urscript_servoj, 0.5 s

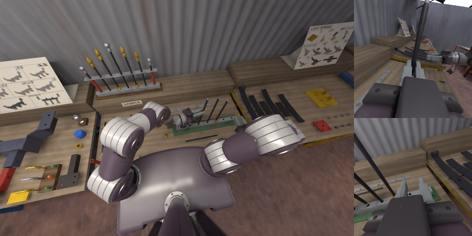R joints 84 36 78 61 -77 -76 5, 308 -502 184, 97 -13 -22, -13 -99 0, 32. L joints -38 49 60 56 -43 -80 9, 382 -257 237, 16 -99 2, -99 -16 -2, 11. Torso joints 764. Base. Camera 6 -16 902, 48 -9 -87, -19 -98 0
servoj([1.4611, 0.6222, 1.3537, 1.0730, -1.3524, -1.3267, 0.0948]) # right
rq_move(167) # right
servoj([-0.6666, 0.8634, 1.0398, 0.9808, -0.7534, -1.4044, 0.1580]) # left
rq_move(224) # left
set_torso([0.764])
set_base([0.000, 0.000, 0.0000])

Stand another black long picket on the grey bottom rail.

servoj([-0.6657, 0.8909, 1.0412, 0.9695, -0.7524, -1.4135, 0.1542]) # left
rq_move(255) # left
set_base([0.000, 0.000, -0.0004])
